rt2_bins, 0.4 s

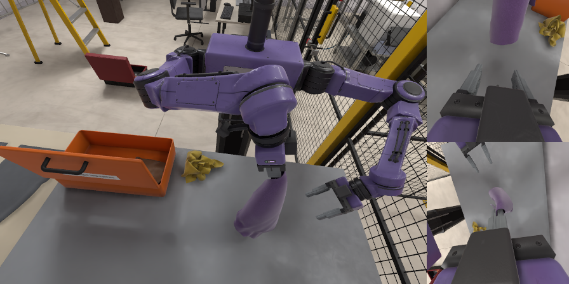R 521 59 1278, 0 34 -94, 100 -3 -1, 2. L 474 270 1028, 22 -71 -67, -95 -30 0, 67. Base. Camera 764 -62 1657, -62 -5 -78, -14 99 4

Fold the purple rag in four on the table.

0 128 129 128 128 136 90 254 128 128 128 128 128 128 72 128 128 128
